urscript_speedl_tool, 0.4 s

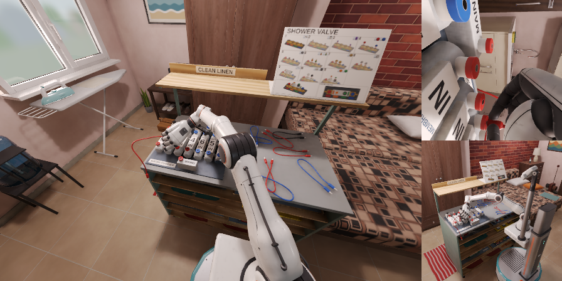R -268 597 599, -77 60 21, -31 -6 -95, 0, tips 20 53 154, 26 80 157, 9 64 89, -14 61 80, -31 59 73. Base. Head 14 43. Camera 1541, 0 69 73, 100 0 0

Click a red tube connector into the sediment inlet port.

speedl(in_tool([-0.001, -0.001, 0.000, 0.15, -0.12, -0.19]), a=5)
rq_move(255)
set_thumb([0.000, 0.000, 0.000])
set_index([0.000, 0.000, 0.000])
set_middle([0.000, 0.000, 0.000])
set_ring([0.000, 0.000, 0.000])
set_little([0.000, 0.000, 0.000])
set_base([0.000, 0.000, 0.000])
set_head([0.00, 0.00])
